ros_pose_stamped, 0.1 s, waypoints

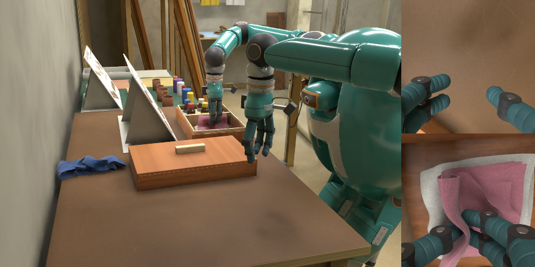R 406 -274 56, 0 -1 -100, 1 100 -1, 0, tips 0 -12 144, 12 1 145, -12 0 147. L 451 257 153, 1 0 -100, 71 70 1, 36, tips 0 27 145, 12 -26 147, -12 -26 146. Base. Camera 770 1031 502, -22 -91 -34, -97 23 0
right_pose: {position: {x: 0.4063, y: -0.2742, z: 0.0557}, orientation: {x: -0.005, y: -1.000, z: 0.005, w: 0.001}}
right_gripper: {position: 0.0000}
right_thumb: {thumb_x: 0.0000, thumb_y: -0.0120, thumb_z: 0.1441}
right_index: {index_x: 0.0115, index_y: 0.0014, index_z: 0.1453}
right_middle: {middle_x: -0.0115, middle_y: 0.0003, middle_z: 0.1466}
left_pose: {position: {x: 0.4511, y: 0.2573, z: 0.1525}, orientation: {x: 0.386, y: 0.922, z: 0.001, w: 0.003}}
left_gripper: {position: 0.0363}
left_thumb: {thumb_x: 0.0000, thumb_y: 0.0273, thumb_z: 0.1453}
left_index: {index_x: 0.0115, index_y: -0.0260, index_z: 0.1467}
left_middle: {middle_x: -0.0115, middle_y: -0.0262, middle_z: 0.1464}
base: {forward: 0.0000, left: 0.0000, turn_left: 0.000}

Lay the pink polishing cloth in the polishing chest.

right_pose: {position: {x: 0.4059, y: -0.2761, z: 0.0497}, orientation: {x: -0.005, y: -1.000, z: 0.004, w: 0.001}}
right_thumb: {thumb_x: 0.0000, thumb_y: 0.0106, thumb_z: 0.1320}
right_index: {index_x: 0.0115, index_y: -0.0159, index_z: 0.1354}
right_middle: {middle_x: -0.0115, middle_y: -0.0196, middle_z: 0.1349}
left_pose: {position: {x: 0.4514, y: 0.2563, z: 0.1517}, orientation: {x: 0.386, y: 0.922, z: 0.001, w: 0.003}}
left_gripper: {position: 0.0362}
left_thumb: {thumb_x: 0.0000, thumb_y: 0.0275, thumb_z: 0.1452}
left_index: {index_x: 0.0115, index_y: -0.0266, index_z: 0.1468}
left_middle: {middle_x: -0.0115, middle_y: -0.0266, middle_z: 0.1463}
base: {forward: 0.0001, left: 0.0003, turn_left: 0.000}
